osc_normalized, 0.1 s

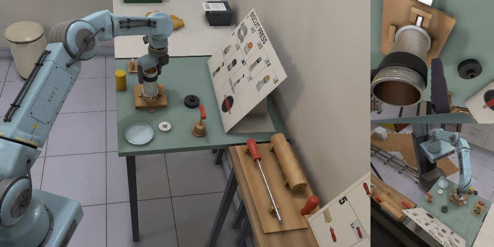R 715 -158 914, 1 0 -100, 85 -53 1, 72. Base. Camera -205 -443 1690, 67 11 -74, 26 -96 8

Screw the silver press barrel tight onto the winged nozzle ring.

[0.009, 0.046, 0.000, -0.006, 0.004, 0.331, -0.98, 0.000, 0.000, 0.000]
